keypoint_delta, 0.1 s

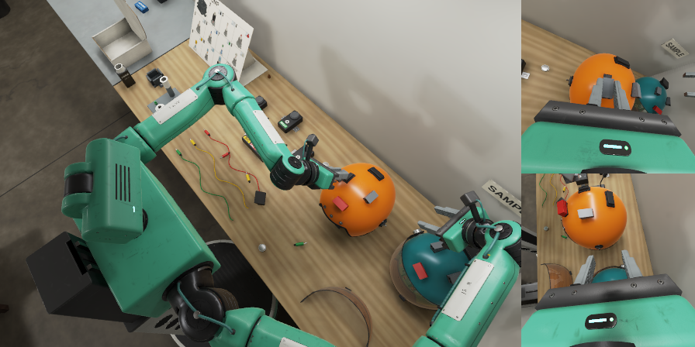R 341 874 289, -37 76 54, 79 -5 61, 51. L 129 907 448, 74 62 26, 58 -38 -72, 20. Base. Camera 1205, -11 89 45, 99 12 0

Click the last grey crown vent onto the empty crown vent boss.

R500500500 L513508508490506513513491484 B500500500
